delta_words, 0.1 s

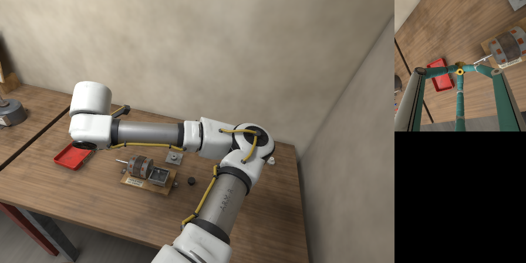R -255 569 511, -17 90 39, 23 42 -88, 10, tips 0 -12 199, 10 6 199, -9 5 199. Base. Camera 703, 6 68 73, 100 -9 0

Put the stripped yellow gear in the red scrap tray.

R left 59 down 7 away 21 tipaway 1 tipleft 4 close 10t500512497i487492494m513491494 B500500500
